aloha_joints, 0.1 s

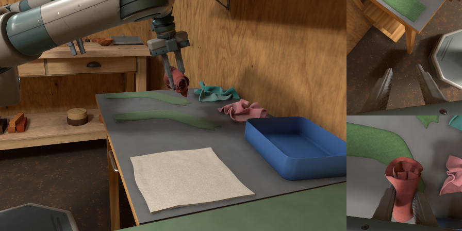R joints 119 48 -112 113 -87 79 -15, 610 -275 943, 26 -5 -96, 94 -21 27, 29. L joints 112 81 -88 134 110 -84 1, 421 335 971, 19 -29 -94, -82 -57 0, 48. Torso joints 567. Base. Camera 76 -1135 1203, 48 80 -35, 86 -51 3
[1.958, 1.416, -1.535, 2.344, 1.911, -1.470, 0.010, 0.38, 2.082, 0.841, -1.950, 1.975, -1.524, 1.374, -0.254, 0.23, 0.567, 0.000, 0.000, 0.000]

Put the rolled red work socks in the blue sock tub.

[1.958, 1.416, -1.535, 2.344, 1.911, -1.471, 0.010, 0.38, 2.086, 0.924, -1.962, 1.959, -1.577, 1.383, -0.329, 0.22, 0.567, 0.000, 0.000, 0.000]
